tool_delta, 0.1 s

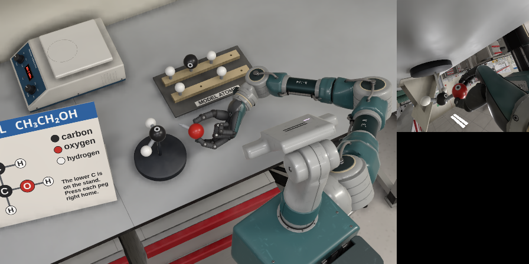R -15 1420 961, -93 -18 -33, 16 61 -78, 37, tips 15 20 124, 24 72 126, 6 71 125, -10 43 57, -21 41 52. Camera 1528, -1 83 56, 100 1 0

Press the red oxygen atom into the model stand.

R499512513487490494485t501508499i499495499m500497499r500500500l500500500
